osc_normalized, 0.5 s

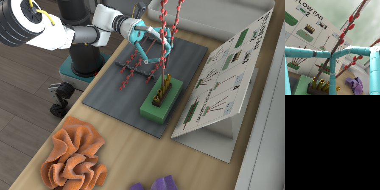R 572 -267 205, 96 -27 2, -27 -95 14, 2, tips 0 -11 166, 5 3 167, -4 3 167. Camera 710 -836 788, -24 53 -81, 92 38 -2

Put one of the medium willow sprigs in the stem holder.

[0.050, -0.089, 0.000, -0.066, -0.044, -0.018, 1.00, 0.000, 0.000, 0.000, 0.000, 0.000, 0.000, 0.000, 0.000, 0.000]
